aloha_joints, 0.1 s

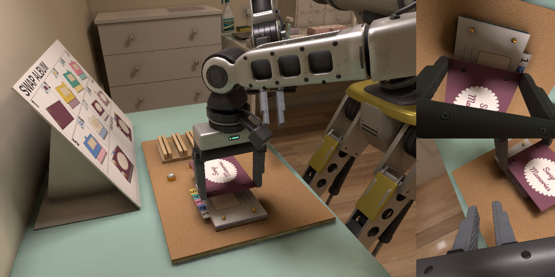R joints 128 -10 -146 118 -34 -25 -14, 363 111 122, 23 71 -67, 95 -31 0, 19. L joints 85 41 -99 87 -93 78 -42, 494 213 59, 0 0 -100, 100 2 0, 94. Torso joints 382. Base. Camera 651 676 404, -23 -86 -45, -96 28 -5
[1.482, 0.715, -1.728, 1.515, -1.629, 1.355, -0.741, 0.85, 2.231, -0.173, -2.554, 2.052, -0.598, -0.442, -0.236, 0.17, 0.382, 0.000, 0.000, 0.000]

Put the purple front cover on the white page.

[1.477, 0.737, -1.728, 1.514, -1.631, 1.349, -0.766, 0.81, 2.231, -0.172, -2.553, 2.051, -0.599, -0.439, -0.233, 0.17, 0.382, 0.000, 0.000, 0.000]
